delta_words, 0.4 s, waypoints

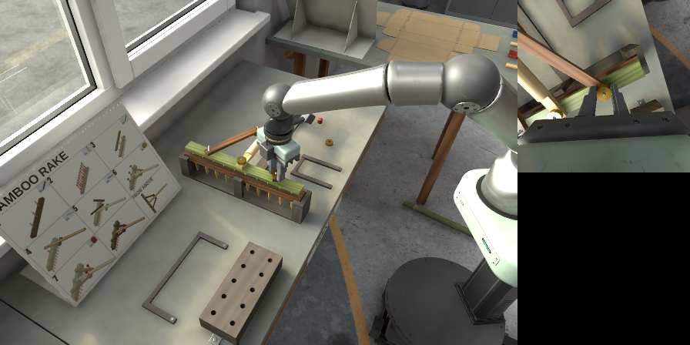R 46 747 721, 0 100 0, 61 0 -79, 23. Camera 878, 0 72 69, 100 0 0

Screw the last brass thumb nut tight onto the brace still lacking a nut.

R up 6 away 1 ccw 1 open 12
